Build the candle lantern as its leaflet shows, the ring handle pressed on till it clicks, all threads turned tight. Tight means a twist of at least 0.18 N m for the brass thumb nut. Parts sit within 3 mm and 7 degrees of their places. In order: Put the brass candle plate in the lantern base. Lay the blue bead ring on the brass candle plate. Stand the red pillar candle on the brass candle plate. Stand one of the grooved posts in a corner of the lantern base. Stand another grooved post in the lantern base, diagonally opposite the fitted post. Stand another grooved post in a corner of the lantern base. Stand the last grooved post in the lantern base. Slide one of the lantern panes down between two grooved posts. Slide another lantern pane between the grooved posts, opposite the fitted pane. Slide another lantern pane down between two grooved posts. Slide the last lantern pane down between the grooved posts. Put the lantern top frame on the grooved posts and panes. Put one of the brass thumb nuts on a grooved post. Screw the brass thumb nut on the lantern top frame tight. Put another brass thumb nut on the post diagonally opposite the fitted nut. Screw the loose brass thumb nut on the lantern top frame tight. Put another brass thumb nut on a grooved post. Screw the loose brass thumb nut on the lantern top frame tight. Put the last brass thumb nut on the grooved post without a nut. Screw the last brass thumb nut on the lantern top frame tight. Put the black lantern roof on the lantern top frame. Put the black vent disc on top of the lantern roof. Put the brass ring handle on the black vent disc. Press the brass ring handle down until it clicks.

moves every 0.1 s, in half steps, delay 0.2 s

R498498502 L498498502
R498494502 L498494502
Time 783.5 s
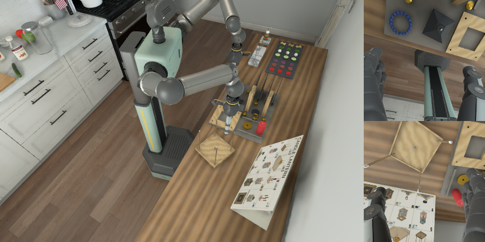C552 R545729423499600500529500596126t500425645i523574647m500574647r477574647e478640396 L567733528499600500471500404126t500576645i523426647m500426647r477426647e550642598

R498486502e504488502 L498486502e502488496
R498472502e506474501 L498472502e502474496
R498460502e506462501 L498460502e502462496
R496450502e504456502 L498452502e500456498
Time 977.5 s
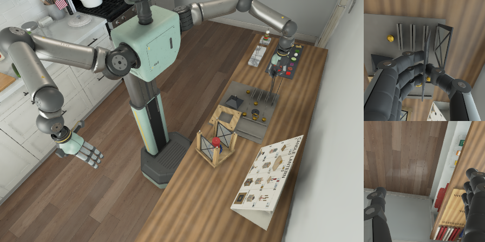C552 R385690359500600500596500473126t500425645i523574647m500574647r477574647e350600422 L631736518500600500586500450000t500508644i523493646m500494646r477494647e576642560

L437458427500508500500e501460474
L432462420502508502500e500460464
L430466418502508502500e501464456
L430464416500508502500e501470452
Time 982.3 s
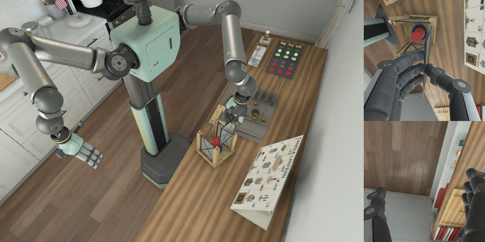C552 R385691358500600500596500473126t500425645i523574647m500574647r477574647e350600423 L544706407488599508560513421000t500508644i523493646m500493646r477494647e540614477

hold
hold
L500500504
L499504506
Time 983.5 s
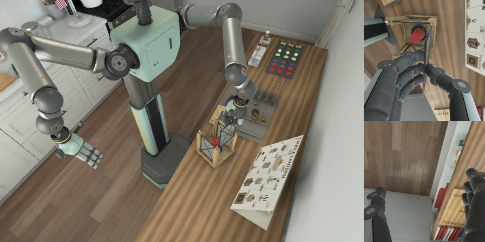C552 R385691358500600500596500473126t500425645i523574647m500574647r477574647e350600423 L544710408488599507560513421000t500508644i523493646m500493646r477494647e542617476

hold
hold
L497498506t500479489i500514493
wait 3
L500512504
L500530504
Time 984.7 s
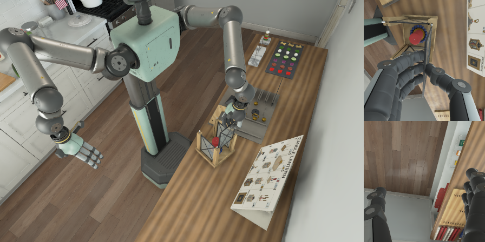C552 R385691358500600500596500473126t500425645i523574647m500574647r477574647e350599423 L543717408488599508560513421000t500508644i523493646m500494646r477494647e543620476

L500578504
L500578504
L500570502
L500562504e497556488
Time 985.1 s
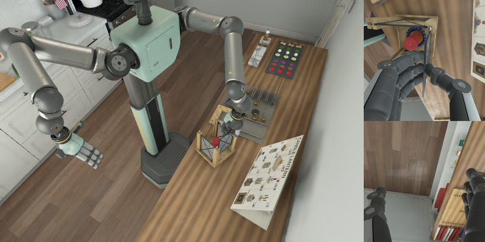C552 R385691358500600500596500473126t500425645i523574647m500574647r477574647e350600423 L544733408488599508560513421000t500508644i523493646m500494646r477494647e545631473

L502548504
L502532504
L500518504
L500512504
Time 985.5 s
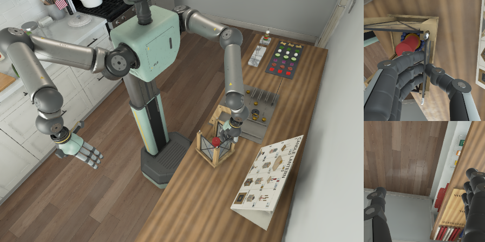C552 R385691358500600500596500473126t500425645i523574647m500574647r477574647e349599423 L543747408488599508560513421000t500508644i523493646m500494646r477494647e545641471

L500506504
hold
hold
hold
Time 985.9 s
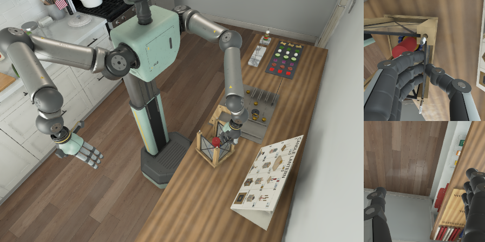C552 R385691359500600500596500473126t500425645i523574647m500574647r477574647e349599423 L544750408488599507560513421000t500508644i523493646m500494646r477494647e545643471

L498502504t500489495i500507497m500506497r500509496
Lt500501500i500501500m500501500r500501500
Li500499500m500499500r500499500
hold
Lt500501500i500499500m500499500r500499500
Li500499500m500499500r500499500
L500500504t500505500i500495500m500495500r500495500
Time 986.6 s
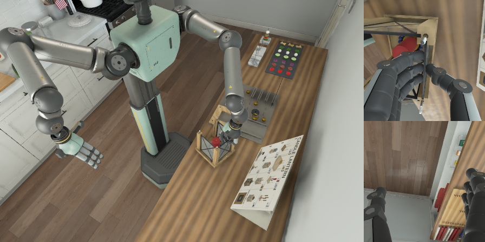C552 R385691358500600500596500473126t500425645i523574647m500574647r477574647e350599423 L544750408488599507560513421001t500510644i523491646m500492646r477493647e545644471

Lt500507500i500494500m500494500r500492499
hold
Lt500503501r500496500
hold
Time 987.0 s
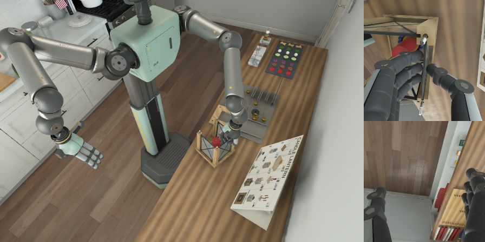C552 R385691358500600500596500473126t500425645i523574647m500574647r477574647e350599423 L544751408488599507560513421009t500515644i523487646m500488646r477488647e545644471

Lm500499500
L500488504
L500472504
L501452506t500502500i500498500m500498500r500498500
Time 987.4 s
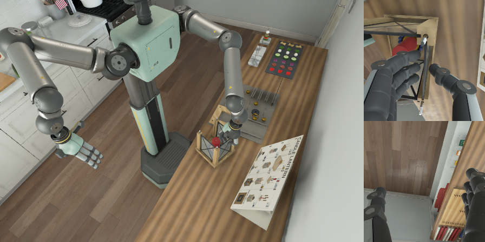C552 R385691358500600500596500473126t500425645i523574647m500574647r477574647e350599423 L544751408488599507560513421014t500517645i523485646m500485647r477485647e545643471

L503432508500498500500
L514426522m500498500
L532436540500496500500
L552454558500494498500
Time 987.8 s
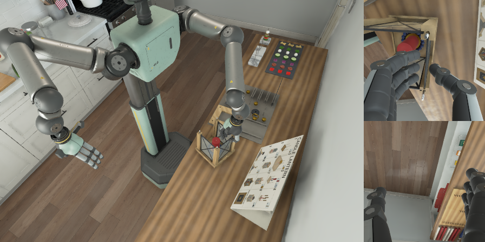C552 R385691358500600500596500473126t500425645i523574647m500574647r477574647e350599423 L544741408488599507560513421016t500518645i523484646m500484647r477484647e546637473

L565476573500492498500
L570492580500492498500
L572502580498492498500
L572508580500492496500
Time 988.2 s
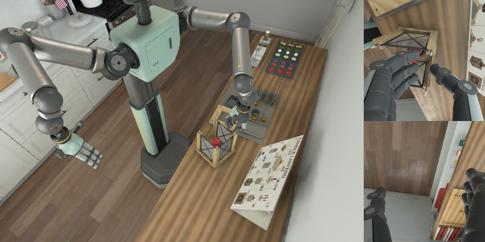C552 R385691358500600500596500473126t500425645i523574647m500574647r477574647e350599423 L554731419489599507564512424018t500519645i523483646m500483647r477483647e556629484

L572508580500492496500e534492562
L572508580500492496500e531496564
L572506580498492498500e535512568
L574508582498492498500e535518572
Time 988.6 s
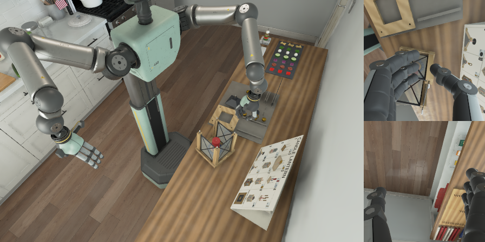C552 R385691358500600500596500473126t500425645i523574647m500574647r477574647e350600423 L572733438492600505569510428018t500519645i523483646m500483647r477483647e567627503

L574510584500490498500e527514567
L572510582500490496500e523518565
L574508580498492496500e521522565
L572506580498492496500e516516558
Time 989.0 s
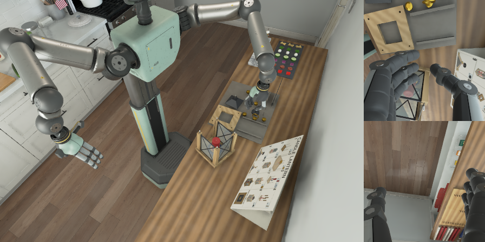C552 R385691359500600500596500473126t500425645i523574647m500574647r477574647e350600423 L587735455493600504574508433018t500519645i523483646m500483647r477483647e574630519

L572508580500492496500e509506549
L572508580498492498500e509514549
L570506578498492498500e509524549
L572508582498490496500e506518541
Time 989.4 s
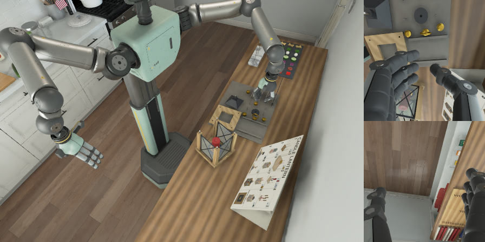C552 R385691359500600500596500473126t500425645i523574647m500574647r477574647e350600422 L602737470495600503577506437018t500519645i523483646m500483647r477483647e576632528

L574508582498490496500e504516537
L574506580498492496500e503518530
L570508580498492498500e503526524
L570510580500492498500
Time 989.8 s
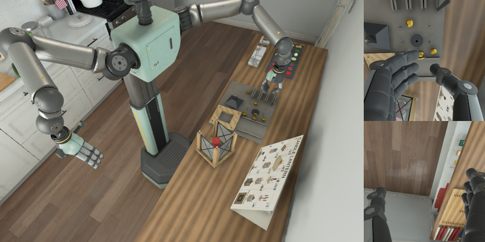C552 R385691359500600500596500473126t500425645i523574647m500574647r477574647e350600423 L617739487497600502582504442018t500519645i523483646m500483647r477483647e577636539

L572508580498492496500
L567508573498492496500
L558504564498492496500e502526496
L545504551
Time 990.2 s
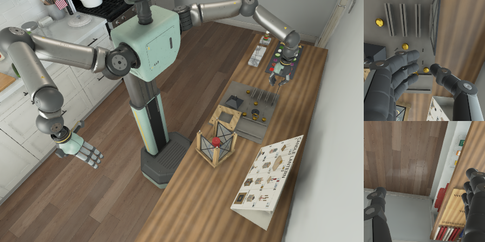C552 R385691359500600500596500473126t500425645i523574647m500574647r477574647e350600422 L635741506499600500585501448018t500519645i523483646m500483647r477483647e578642543

L530504537500496498500
L516500520
L505498509
hold
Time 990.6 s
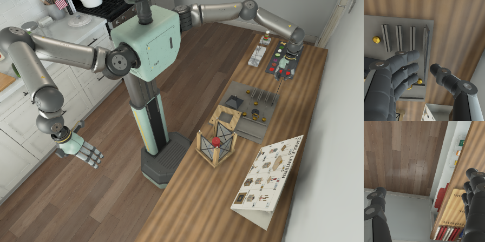C552 R385690359500600500596500473126t500425645i523574647m500574647r477574647e350599422 L644742515500600500587500451018t500519645i523483646m500483647r477483647e578645542

hold
hold
hold
hold
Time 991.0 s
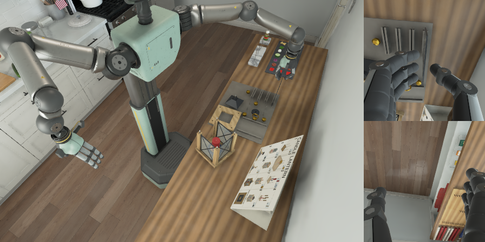C552 R385691359500600500596500473126t500425645i523574647m500574647r477574647e350599422 L645742516500600500587500451018t500519645i523483646m500483647r477483647e578646541

L496500500
hold
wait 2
L498514502
L498532502
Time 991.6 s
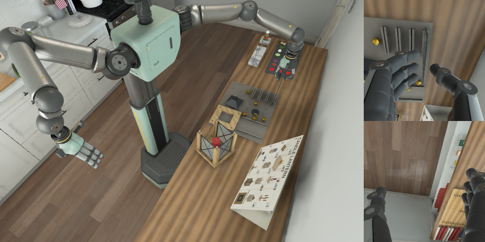C552 R385691359500600500596500473126t500425645i523574647m500574647r477574647e350599422 L644742515500600500587500451018t500519645i523483646m500483647r477483647e578646541

L498544502
L500546502e500542482
L500540502
L498528502
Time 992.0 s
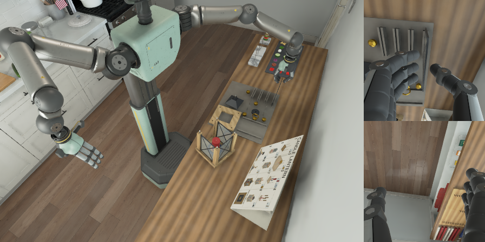C552 R385691359500600500596500473126t500425645i523574647m500574647r477574647e350599422 L644750515500600500587500451018t500519645i523483646m500483647r477483647e578649540

L496512502
hold
hold
L498498502t500498500i500501500m500502500r500502500
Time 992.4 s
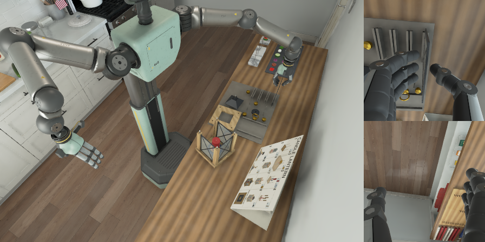C552 R385691359500600500596500473126t500425645i523574647m500574647r477574647e350600423 L644755515500600500587500451018t500519645i523483646m500483647r477483647e578655538

Lt500494500i500505500m500505500r500506500
hold
Lt500494500i500505500m500505500r500506500
Lt500494500i500505500m500505500r500506500
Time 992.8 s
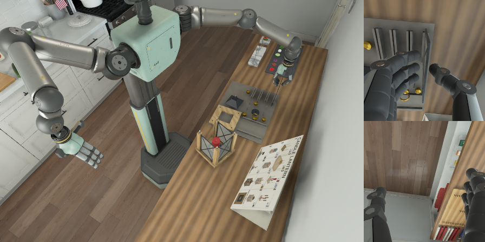C552 R385691359500600500596500473126t500425645i523574647m500574647r477574647e350600422 L644755515500600500587500451011t500515645i523486647m500486647r477487647e578655538

L498498502t500494500i500505500m500505500r500506500
Lt500494500i500505500m500505500r500506500
Lt500499500i500505500m500505500r500501500
Lt500495498i500502499m500502499r500504498
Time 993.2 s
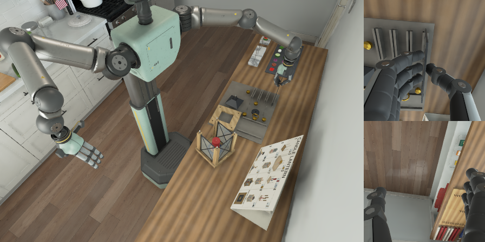C552 R385691359500600500596500473126t500425645i523574647m500574647r477574647e350600422 L645755515500600500587500451001t500510645i523491647m500491647r477492647e578655538

Lt500485492i500506497m500507497r500509496
Lt500476486i500510495m500511494r500513494
Lt500474484i500512494m500513494r500515493
Li500512494m500513494
hold
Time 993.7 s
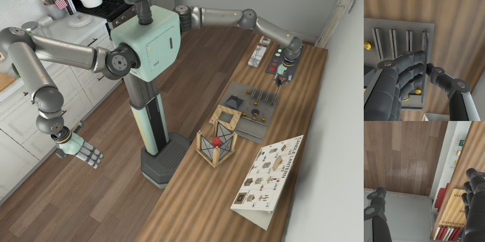C552 R385691359500600500596500473126t500425645i523574647m500574647r477574647e350600422 L645755515500600500587500451000t500508645i523493646m500493646r477493647e578655538

hold
L498484502
L498468502
L498458502
L498458502
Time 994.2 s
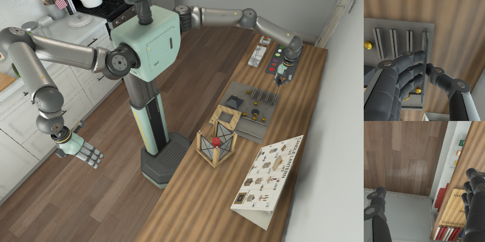C552 R385691359500600500596500473126t500425645i523574647m500574647r477574647e350600422 L645753515500600500587500451000t500508645i523493646m500493646r477493647e578654538

L498462502
L498468502
L496482502
hold
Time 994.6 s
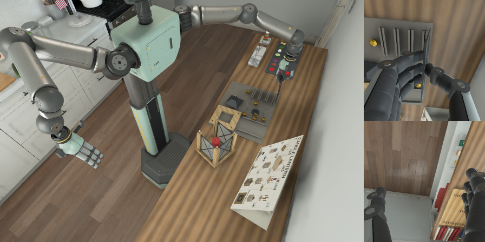C552 R385691359500600500596500473126t500425645i523574647m500574647r477574647e350600423 L645745515500600500587500451000t500508644i523493646m500493646r477493647e578649541

L498498502
hold
L496496500
L485492492500502500500
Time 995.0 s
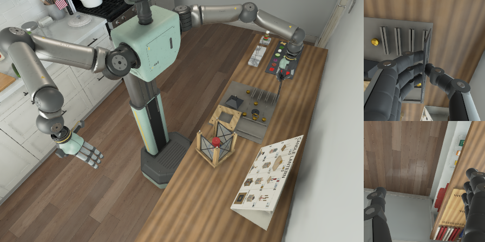C552 R385691359500600500596500473126t500425645i523574647m500574647r477574647e350600422 L645744515500600500587500451000t500508644i523493646m500493646r477493647e578648541

L470484483
L451476473500504502500
L436470463502506502500
L425466452502506502500t500476486i500513494m500513493
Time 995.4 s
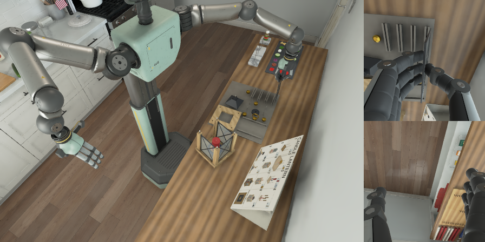C552 R385691359500600500596500473126t500425645i523574647m500574647r477574647e350600422 L640742513500600500587500450000t500508644i523493646m500493646r477493647e578646544

L417464447502508502500
L413462445502508502500e495468512
L415462445500508502500e496464498
L413460445500508504500e497466490
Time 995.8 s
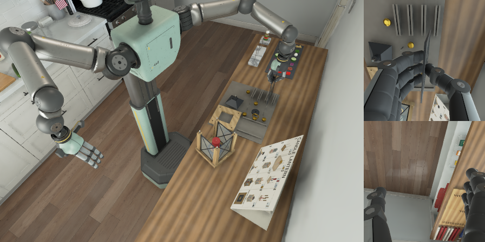C552 R385691359500600500596500473126t500425645i523574647m500574647r477574647e350600422 L624735502499600502584502445000t500508644i523493646m500493646r477493647e577641551

L413460447502508504500e496462481
L415462447502508502500e495460475
L413462445502508502500e493454469
L413460445502508504500e494460465
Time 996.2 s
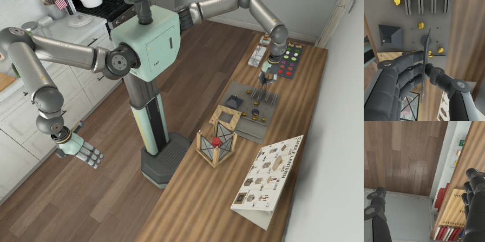C552 R385691359500600500596500473126t500425645i523574647m500574647r477574647e350599422 L606727490498600503580503441000t500508644i523493646m500493646r477493647e576633551

L415460445502508504500e494468461
L415462447500508502500e489460457
L417462447500506502500e487458454
L415462447502506502500e487466448
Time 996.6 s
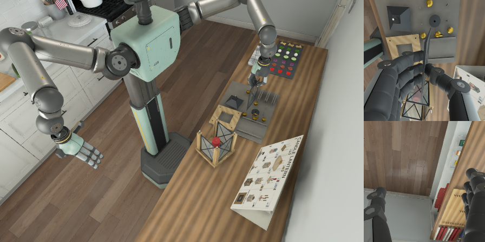C552 R385691358500600500596500473126t500425645i523574647m500574647r477574647e350600422 L585717476497600504576505435000t500508644i523493646m500493646r477493647e574622542

L415462447502508504500e480456444
L417462447500508504500e476456443
L415460445500508502500e478466443
L415462447500508502500e476472441
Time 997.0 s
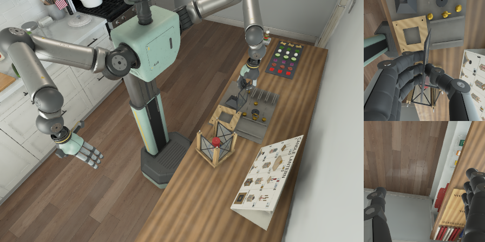C552 R385691358500600500596500473126t500425645i523574647m500574647r477574647e350600422 L567709464495600505573507432000t500508644i523493646m500493646r477493647e570613530

L415462447502508504500t500477487r500516492e464458438
L415462447502508504500e460460437
L415460449500508502500e462472440
L415462449500508502500e464480440
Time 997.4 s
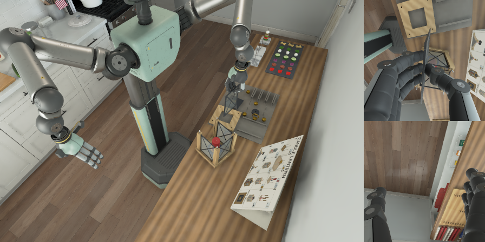C552 R385691358500600500596500473126t500425645i523574647m500574647r477574647e350600422 L551703453494600507569509428000t500508644i523493646m500493646r477494647e565607520

L417462449500508504500e462484438
L419472449500508504500e460488437
L424484454500506504500
L445512466500504502500
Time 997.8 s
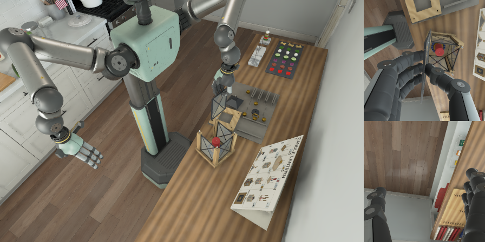C552 R385691358500600500596500473126t500425645i523574647m500574647r477574647e350600422 L531694439493599508564510423000t500508644i523493646m500493646r477494647e554601504

L464536478500504502500
L485540492
L496532502
L502518504
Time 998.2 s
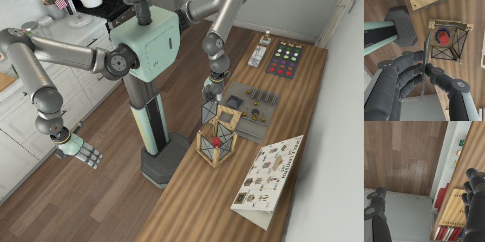C552 R385691358500600500596500473126t500425645i523574647m500574647r477574647e350600423 L522699433492599509561512422000t500508644i523493646m500493646r477494647e551603497

hold
hold
L498496504
L500500504
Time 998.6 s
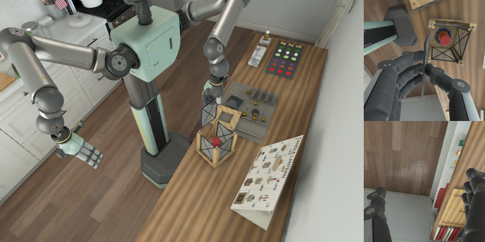C552 R385691359500600500596500473126t500425645i523574647m500574647r477574647e350600423 L522702433492599508561512422000t500508644i523493646m500493646r477494647e552606495

L502510504
L504522502
L502528502
L500528504
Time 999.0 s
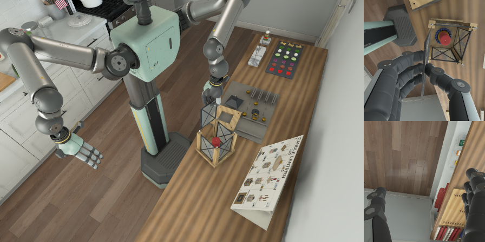C552 R385691358500600500596500473126t500425645i523574647m500574647r477574647e350600423 L522704433492599508561511422000t500508644i523493646m500493646r477494647e553606495

L500516504
hold
hold
hold
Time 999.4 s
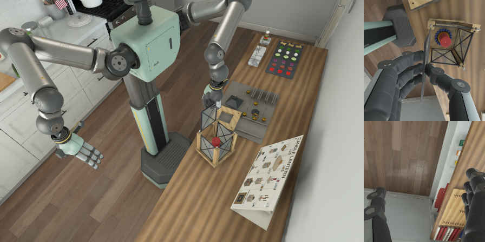C552 R385691358500600500596500473126t500425645i523574647m500574647r477574647e350600423 L523709433492599508561511422000t500508644i523493646m500493646r477494647e554610494

hold
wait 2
L502498504
hold
hold
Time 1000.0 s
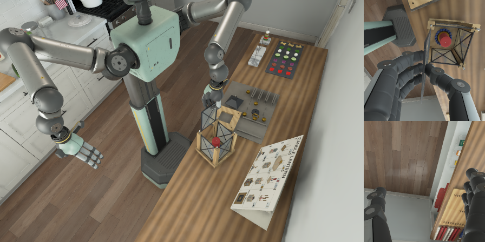C552 R385691358500600500596500473126t500425645i523574647m500574647r477574647e350600423 L523709433492599508561511422000t500508644i523493646m500493646r477494647e554610494

hold
L499500506
L499502506
L500504504
L500506504
L500508504
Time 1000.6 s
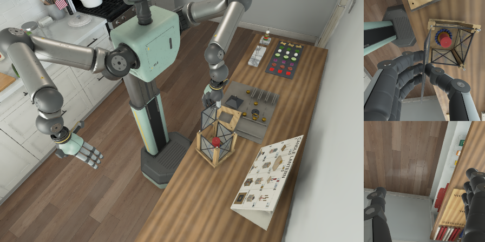C552 R385691358500600500596500473126t500425645i523574647m500574647r477574647e350600423 L523709434492599508561511422000t500508644i523493646m500493646r477494647e554610494

L500510504500500498500
L500510502
L500510502
L500506504
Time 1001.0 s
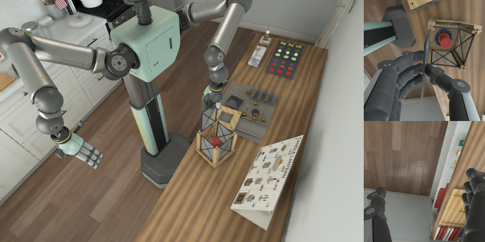C552 R385691358500600500596500473126t500425645i523574647m500574647r477574647e350600423 L523712434493599508562511422000t500508644i523493646m500493646r477494647e554611493

hold
hold
hold
L500512504
L500530502
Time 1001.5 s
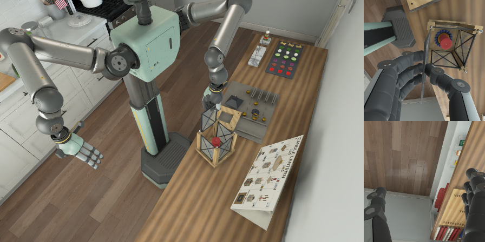C552 R385691358500600500596500473126t500425645i523574647m500574647r477574647e350600423 L523713434493599508561511422000t500508644i523493646m500493646r477494647e554612493

L500550502e500526482
L500564502e500534478
L500572504e504542478
L500574504
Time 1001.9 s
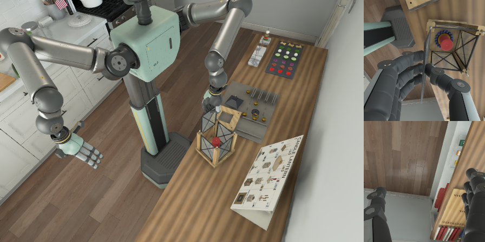C552 R385691358500600500596500473126t500425645i523574647m500574647r477574647e350600423 L523719434493599509561511422000t500508644i523493646m500493646r477494647e555615491

L500578504
L500576502
L500572502
L500562502
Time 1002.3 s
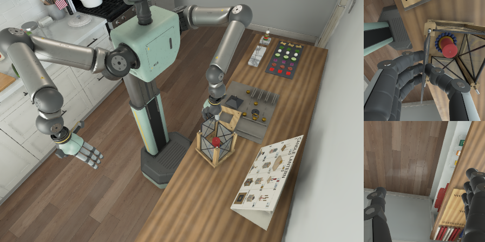C552 R385691358500600500596500473126t500425645i523574647m500574647r477574647e350600423 L523736434492599509561511422000t500508644i523493646m500493646r477494647e556625486

L500546504
L500532504
L500520504
L500514502
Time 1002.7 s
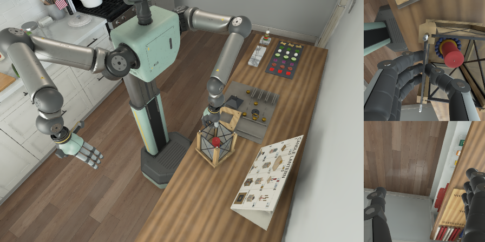C552 R385691358500600500596500473126t500425645i523574647m500574647r477574647e350600423 L523750434492599509562511422000t500508644i523493646m500493646r477494647e556635483

L500506502
Lt500478488i500514493
hold
hold
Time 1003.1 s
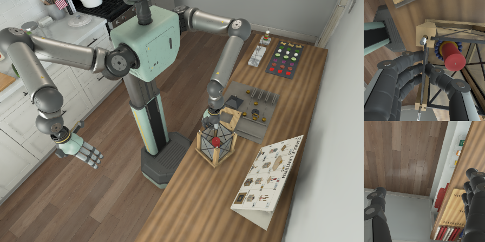C552 R385691359500600500596500473126t500425645i523574647m500574647r477574647e350600423 L523752434493599508561511422000t500508644i523493646m500493646r477494647e556637482

Lt500488494i500507497m500507497r500508496
Lt500499500i500500501m500500501r500500501
Lt500501500i500499500m500499500r500499500
hold
Lt500501499i500499499m500499499r500499499
Lt500501500
